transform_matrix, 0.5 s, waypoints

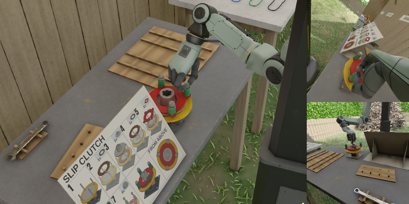R 202 448 143, 0 1 -100, -93 38 0, 7, tips 22 36 129, 24 72 132, 8 52 89, -13 49 79. Base. Camera -866 82 1149, 66 31 -69, 37 -93 -6
matrix: -0.378 -0.926 -0.001 0.202 -0.926 0.378 0.007 0.448 -0.006 0.004 -1.000 0.143; gripper: 0.007; thumb: 0.022 0.036 0.129; index: 0.024 0.072 0.132; middle: 0.008 0.052 0.089; ring: -0.013 0.049 0.079
base: 0.000 0.000 0.000

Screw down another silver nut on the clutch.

matrix: -0.208 -0.978 0.002 0.202 -0.978 0.208 -0.004 0.448 0.003 -0.003 -1.000 0.143; gripper: 0.000; thumb: 0.022 0.042 0.126; index: 0.025 0.065 0.128; middle: 0.008 0.052 0.084; ring: -0.013 0.049 0.075
base: 0.000 0.000 0.001
